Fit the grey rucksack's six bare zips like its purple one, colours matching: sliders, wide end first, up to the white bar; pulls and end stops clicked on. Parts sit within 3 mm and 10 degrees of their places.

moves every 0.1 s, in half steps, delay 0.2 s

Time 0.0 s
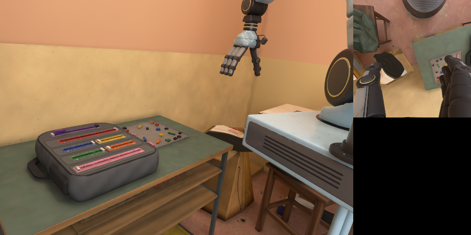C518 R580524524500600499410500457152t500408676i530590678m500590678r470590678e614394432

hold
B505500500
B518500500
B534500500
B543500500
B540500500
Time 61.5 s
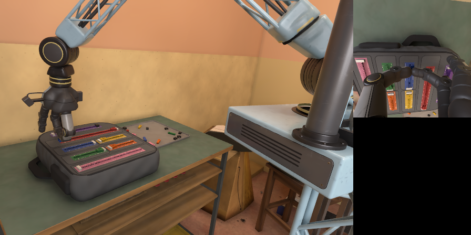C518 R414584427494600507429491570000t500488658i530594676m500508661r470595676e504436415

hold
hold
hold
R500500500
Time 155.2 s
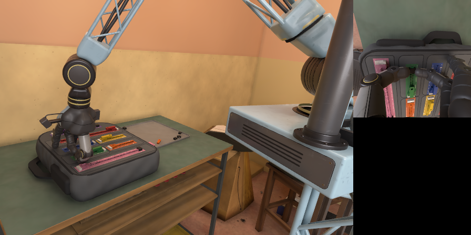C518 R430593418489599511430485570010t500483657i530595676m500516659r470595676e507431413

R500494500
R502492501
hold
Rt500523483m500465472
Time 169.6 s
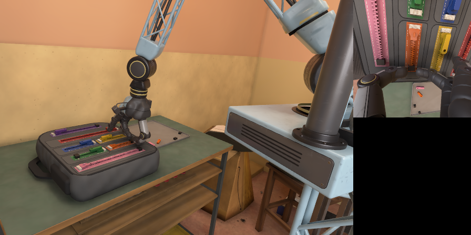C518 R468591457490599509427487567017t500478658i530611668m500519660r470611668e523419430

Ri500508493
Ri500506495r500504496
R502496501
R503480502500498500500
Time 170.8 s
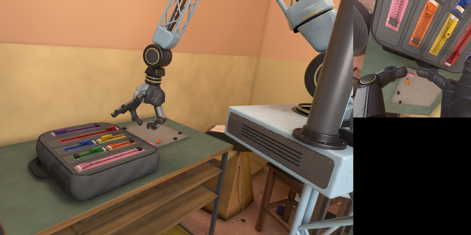C518 R478582472487599505407486533020t500477658i530625657m500521660r470624657e537412441

R548500569500448500500e544506561
R547500571500446500500e542508557
R547500571501446498500e540508553
R547500571501446498500e543512555
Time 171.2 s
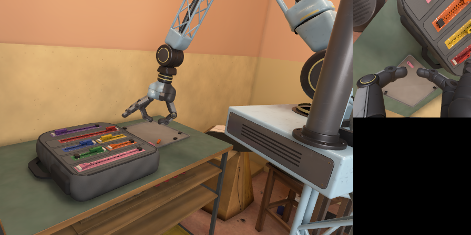C518 R489582488486599499401486491020t500477658i530625657m500521660r470624657e549413457

R549504572500444500500e552518564
R551508576500442500500
R552514577500442500500
R552532577498442499500
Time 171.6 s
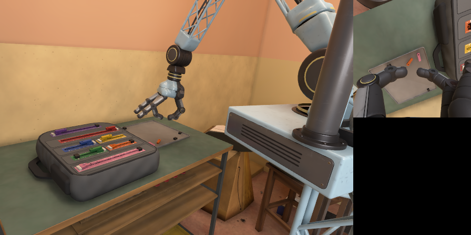C518 R499583502488599494413486452020t500477658i530625657m500521660r470624657e559416470

R549552575500444500500
R538576559500456500500
R525586536500472500500
R512578517501486498500
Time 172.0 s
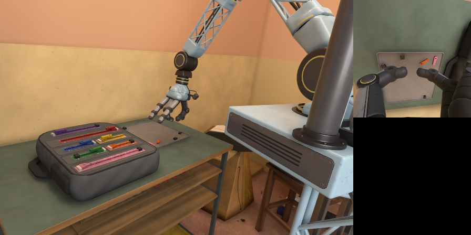C518 R509592517491599489438485423020t500477658i530625657m500521660r470624657e568428487

R505558506
R502530501
hold
hold
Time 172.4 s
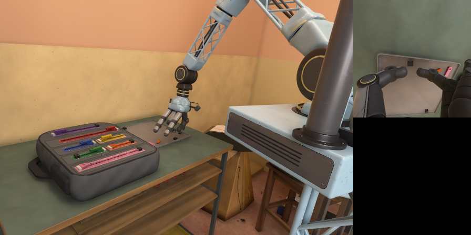C518 R511605519492599488443486419020t500477658i530625657m500521660r470624657e565437494

hold
hold
hold
hold
R498518499
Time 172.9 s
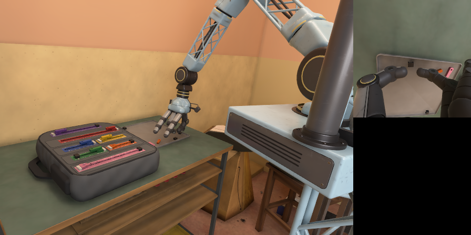C518 R511605519492599489442486419020t500477658i530625657m500521660r470624657e565437494

R497536500500502500500
R497542500
R500532500
R501518498
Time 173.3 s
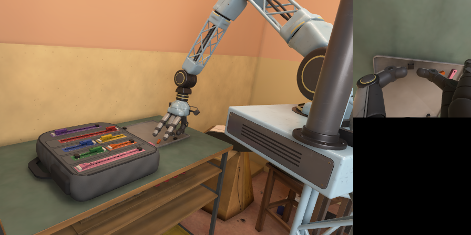C518 R510610519492599489442486420020t500477658i530625657m500521660r470624657e564439495

R500506500
hold
Rt500502501m500498500
Rt500506500m500495499
Rm500495500
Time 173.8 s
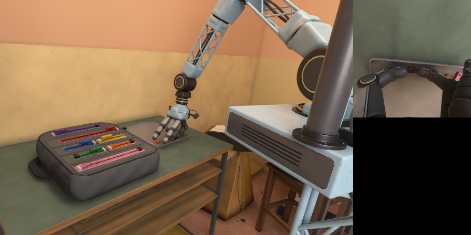C518 R510613519492599489442486420020t500477658i530625657m500521660r470624657e562442497

Rm500495500
Rt500499500m500499500
Rt500500499i500497503m500497498r500497502
Ri500493506r500494505
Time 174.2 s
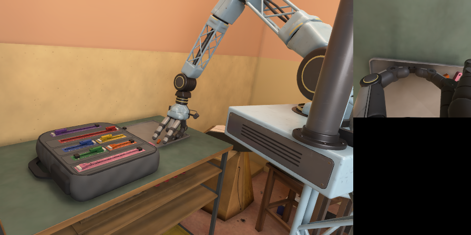C518 R510613519492599489442486420012t500482658i530625657m500517660r470624657e562442497

Rt500502499i500493506m500496498r500493505
Ri500493506r500494505
Ri500493505r500494505
Ri500495504r500495504
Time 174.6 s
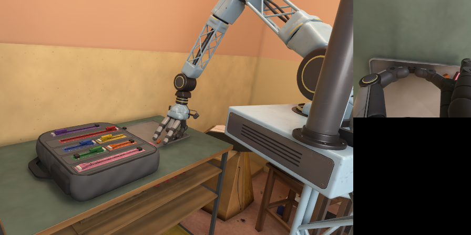C518 R510613519492599489442486420011t500481658i530619662m500516659r470618662e562442497

R500498500t500502499r500493505
R500488500i500497502r500493505
R500472500i500500499r500493504
R500448497t500502499i500501499r500495503
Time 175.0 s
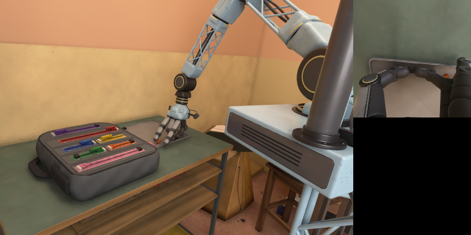C518 R510613519492599489442486420010t500481657i530613666m500515659r470611667e562442496

R495426494500504500500i500498501
R483406482500510500500i500494504
R465396466500518500500i500495503e501424433
R444406445499530502500i500496502m500497499e479430422
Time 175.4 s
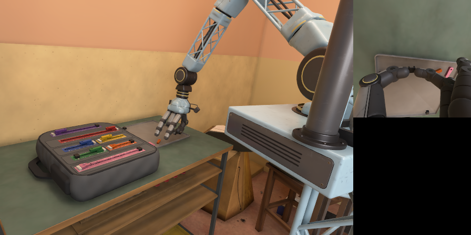C518 R509601518492599489440486421010t500481657i530611667m500515659r470605671e566431490

R427430430499538502500
R420460420498542499500
R417480417498544499500
R419492419500544500500
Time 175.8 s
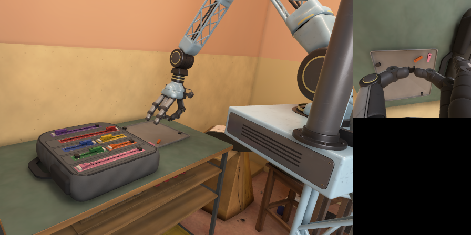C518 R499585509489599491427486434010t500481657i530606670m500515660r470605671e562421477

R421498423499542502500
R421498425499540502500
R424500425500540500500e441500443
R422500424500540500500e450502450
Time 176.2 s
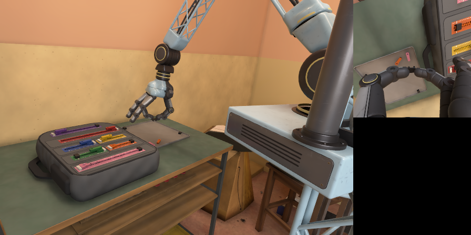C518 R482582492487599494409486460010t500481657i530606670m500515660r470605671e548417463

R422500424500540500500e456506459
R424500425499542502500e457508460
R423498422500542503500e457508457
R423498422500540503500e457512457
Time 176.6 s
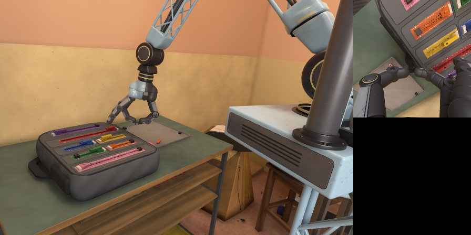C518 R464582475487599499401487491010t500481657i530606670m500515660r470605671e534418450

R422500424500540500500e456516459
R422502424500542500500e456520459
R422500424499542502500e453518447
R423498422499542502500e447518427
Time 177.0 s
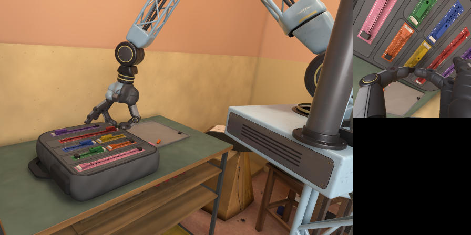C518 R450582461487599502402486517010t500481657i530606670m500515660r470605671e527420444

R421498423499542502500e444520418
R416500419502544501500e443526412
R414500418502544501500e444534408
R427508427502538501500e452536421
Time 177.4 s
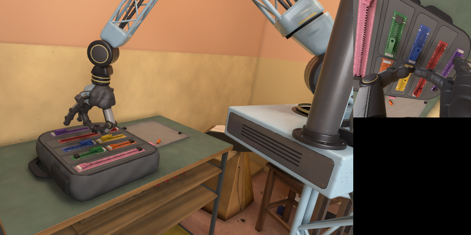C518 R432582443488599506414487549010t500481657i530606670m500515660r470605671e514426426

R453524452500524500500e460536450
R478528479499512502500e475526476
R492516494500504503500e489512492
hold
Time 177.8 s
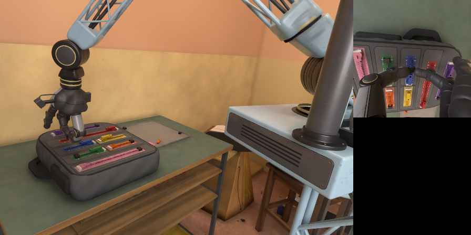C518 R419585431491599510428487568010t500481657i530606670m500515660r470605671e505433414

hold
hold
hold
hold
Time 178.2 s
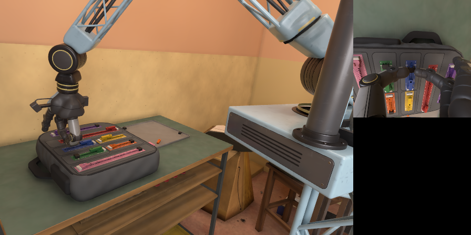C518 R418587430490599510429486569010t500481657i530606670m500515660r470605671e505434414

hold
R502516504502502501500
R501530506
R499534504502502501500
R499524502
